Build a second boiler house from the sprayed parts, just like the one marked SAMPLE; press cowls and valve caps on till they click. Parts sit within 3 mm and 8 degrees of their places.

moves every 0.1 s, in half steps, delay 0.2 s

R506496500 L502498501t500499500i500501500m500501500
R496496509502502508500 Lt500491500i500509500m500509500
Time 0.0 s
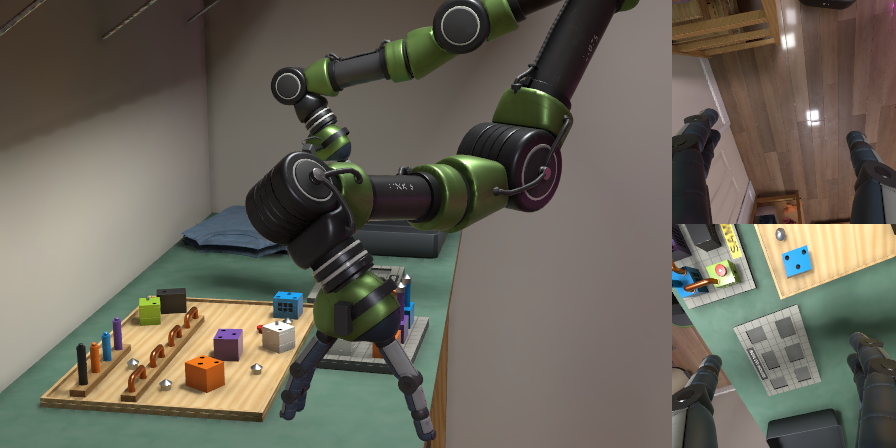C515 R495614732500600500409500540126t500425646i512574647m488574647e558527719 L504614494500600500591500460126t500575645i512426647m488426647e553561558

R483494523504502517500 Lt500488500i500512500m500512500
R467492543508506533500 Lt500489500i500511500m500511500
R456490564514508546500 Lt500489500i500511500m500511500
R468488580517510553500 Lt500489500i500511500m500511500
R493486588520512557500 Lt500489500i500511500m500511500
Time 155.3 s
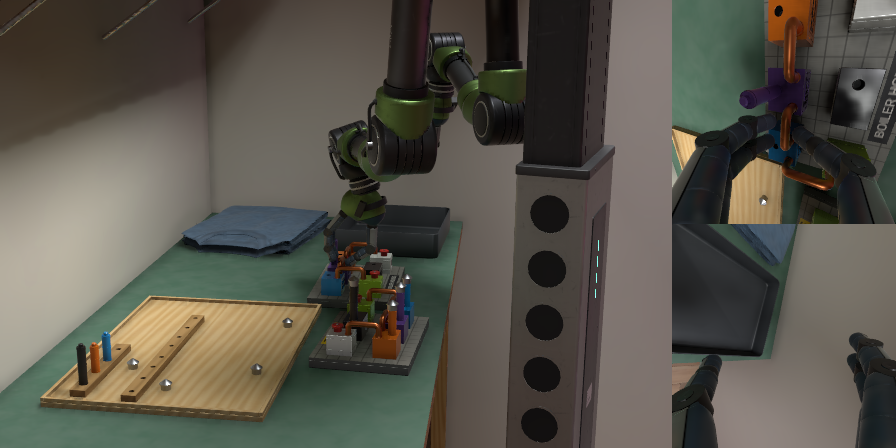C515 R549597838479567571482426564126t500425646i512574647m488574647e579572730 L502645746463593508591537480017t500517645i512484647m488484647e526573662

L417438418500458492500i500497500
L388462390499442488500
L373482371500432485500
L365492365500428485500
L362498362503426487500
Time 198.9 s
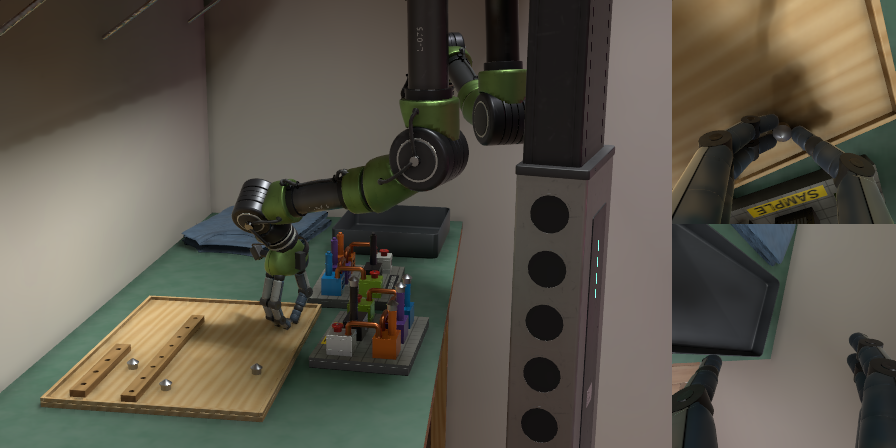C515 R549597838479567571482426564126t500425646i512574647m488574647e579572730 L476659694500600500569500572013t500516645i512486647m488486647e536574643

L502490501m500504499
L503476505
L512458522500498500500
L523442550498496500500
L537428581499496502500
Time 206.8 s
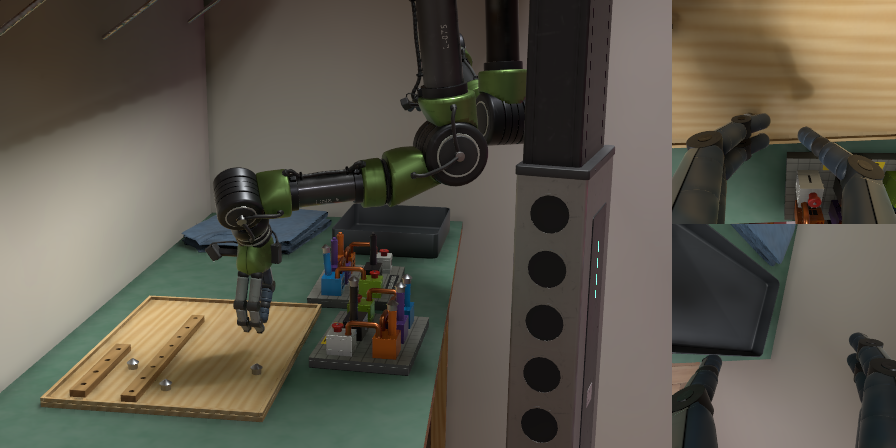C515 R549597838479567571482426564126t500425646i512574647m488574647e579572730 L466645650500600502528498596028t500523645i512478647m488478647e544573649

hold
L501514487
hold
hold
hold
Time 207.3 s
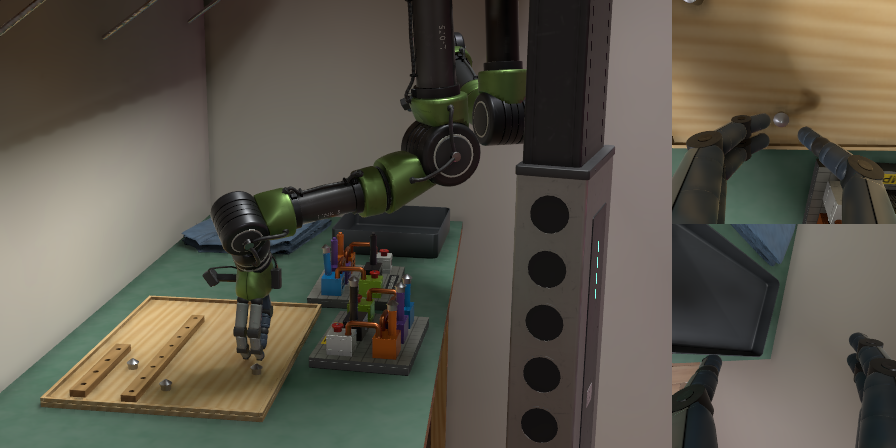C515 R549597838479567571482426564126t500425646i512574647m488574647e579572730 L466652640500600500524500597028t500523645i512478647m488478647e541573651

L500512498
L498524499
L498534499
L500536498
L501530498
L501524498
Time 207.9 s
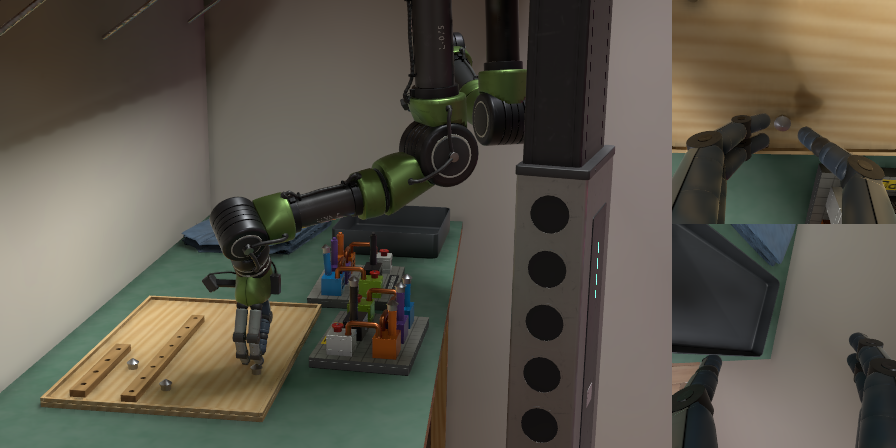C515 R549597838479567571482426564126t500425646i512574647m488574647e579572730 L466654640500600500524500597028t500523645i512478647m488478647e539573650

hold
hold
L500502500
hold
hold
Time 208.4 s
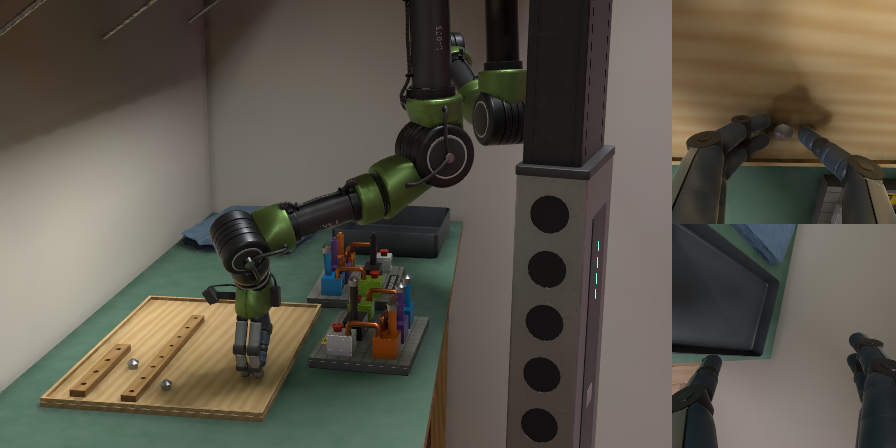C515 R549597838479567571482426564126t500425646i512574647m488574647e579572730 L466659639500600500524500597028t500523645i512478647m488478647e538574650

hold
Lt500497500i500504500m500504500
L502500500t500491500i500505500m500505500
Lt500496500i500505500m500505500
Lt500496500i500505500m500505500
Lt500496500i500505500m500505500
Lt500499500i500501500m500501500
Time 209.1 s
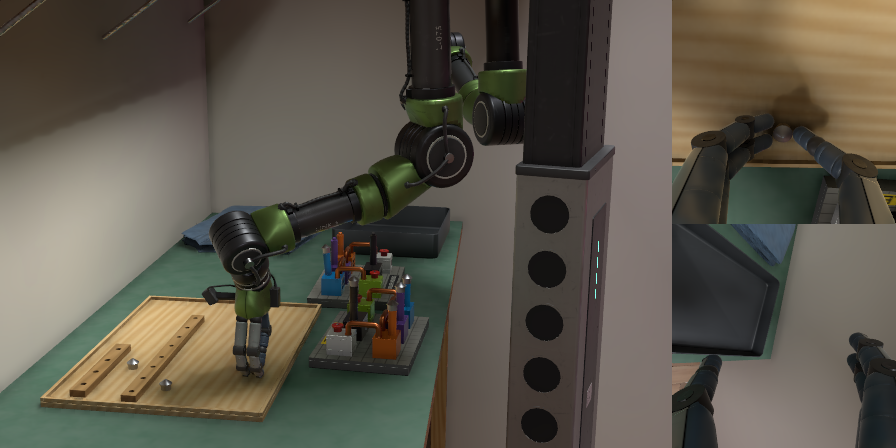C515 R549597838479567571482426564126t500425646i512574647m488574647e579572730 L466659639500600500524500597018t500517645i512482647m488482647e538574650

Lt500496499i500503499m500503499
Lt500493497i500505498m500505498
L502496500t500492497i500506498m500506498
L501484504i500506498m500507497
L499468513
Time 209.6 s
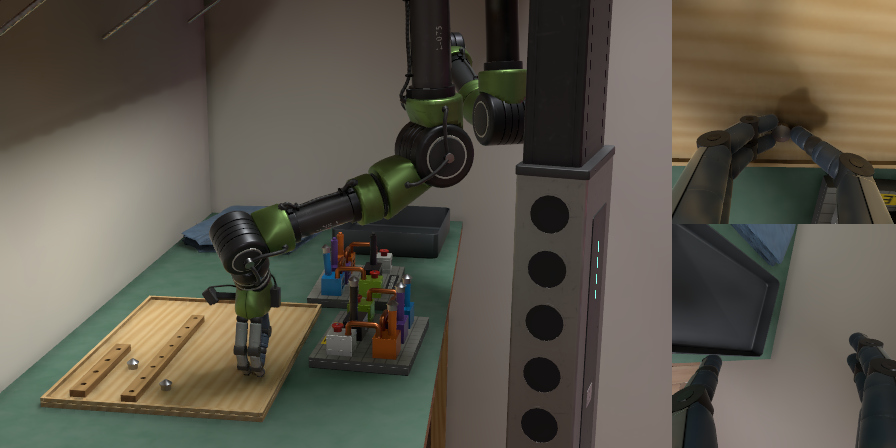C515 R549597838479567571482426564126t500425646i512574647m488574647e579572730 L466659639500600500524500597013t500515645i512486646m488485647e538574650

L496458542500498500500t500496499i500503499m500505498
L494454576
L494456617498498500500
L496458649498498500500
L500456671498496500500t500494498i500504499m500505499
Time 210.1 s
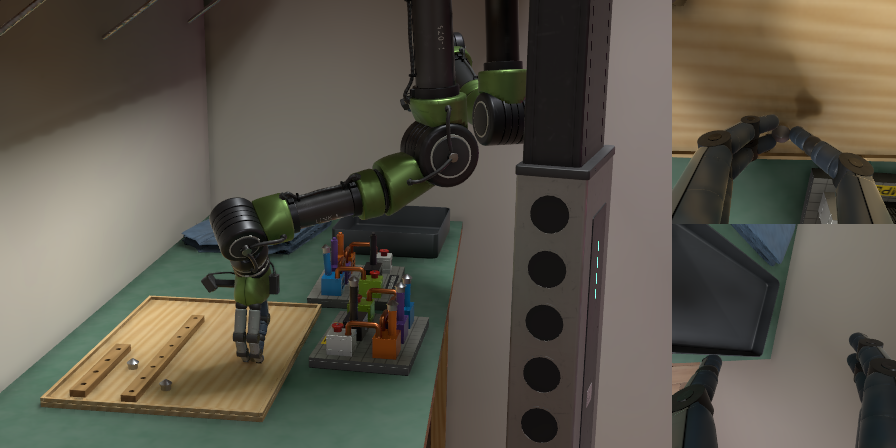C515 R549597838479567571482426564126t500425646i512574647m488574647e579572730 L465654644500600499523501597012t500514645i512486646m488485646e541573650

L509454683t500493497i500505498m500506498
L516448686502496501500
L526444685502496501500i500506498m500507498
L534442685
L542442683502496500500
